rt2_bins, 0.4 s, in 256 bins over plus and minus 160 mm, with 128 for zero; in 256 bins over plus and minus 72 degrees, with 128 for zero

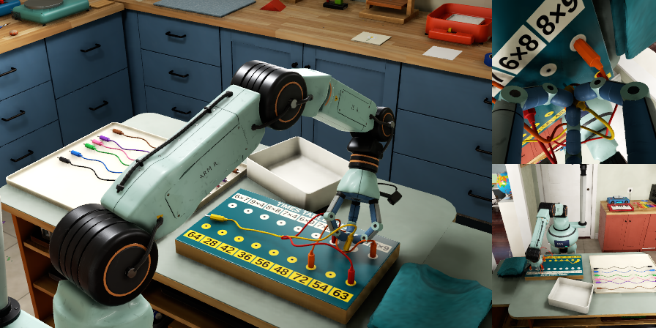R 459 -156 873, -63 -15 -76, -69 -34 64, 8, tips 0 -10 129, 14 1 131, -11 6 131. Base. Camera -538 -620 1669, 71 51 -49, 57 -82 -2

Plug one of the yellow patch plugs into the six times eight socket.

0 145 128 129 128 128 128 255 128 126 130 131 130 130 125 130 131 128 128 128
